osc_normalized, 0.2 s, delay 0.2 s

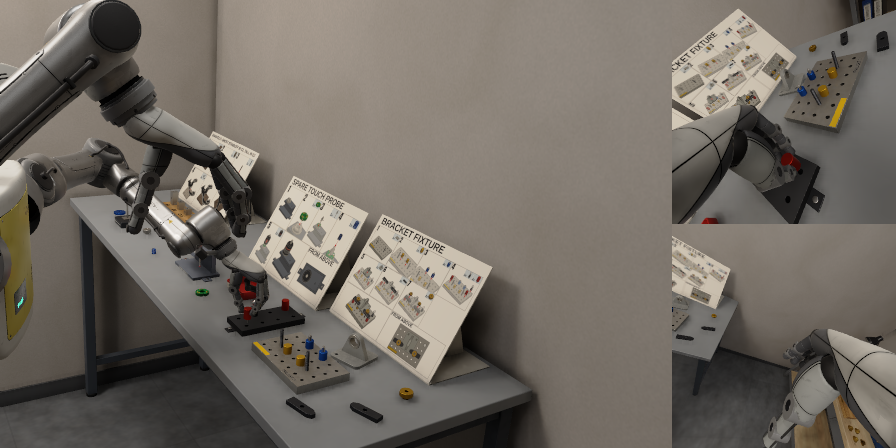R 399 -395 541, 0 0 -100, 100 0 0, 104, tips 9 -10 133, 25 112 135, 7 113 135, -11 113 131. L 569 369 65, 0 0 -100, -96 27 0, 10, tips 16 -36 134, 27 -65 136, 6 -61 134, -11 -43 66. Base. Camera 380 -1227 815, 23 92 -31, 97 -22 7

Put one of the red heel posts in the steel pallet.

[0.002, -0.004, -0.002, 0.000, 0.000, 0.000, -1.00, 0.000, 0.000, 0.000, 0.000, 0.000, 0.000, 0.000, 0.000, 0.000, 0.000, 0.000, 0.000, 0.115, -0.250, 0.102, 0.000, 0.000, 0.000, 1.00, 0.000, -0.014, 0.000, -0.002, 0.013, -0.004, 0.000, 0.006, 0.003, 0.000, 0.000, -0.006, 0.000, 0.000, 0.000]
